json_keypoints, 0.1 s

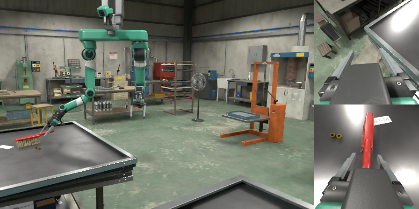R 192 -510 171, 52 -48 -71, -68 -74 0, 67. L 274 200 336, 75 0 -66, 0 -100 0, 80. Base. Camera 2102 316 723, -99 1 -16, 1 100 1
{"right": {"points": [129.8, -452.6, 255.6, 221.4, -478.1, 170.5, 162.9, -541.9, 170.7]}, "left": {"points": [183.8, 200.2, 414.9, 274.2, 150.1, 336.1, 274.3, 250.1, 336.0]}, "base": [0.0, 0.0, 0.000]}

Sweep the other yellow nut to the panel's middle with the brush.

{"right": {"points": [128.1, -450.9, 262.3, 224.6, -472.3, 177.9, 157.1, -545.7, 178.3]}, "left": {"points": [183.8, 200.1, 414.7, 274.2, 150.0, 335.9, 274.3, 250.0, 335.8]}, "base": [0.1, 0.0, 0.000]}
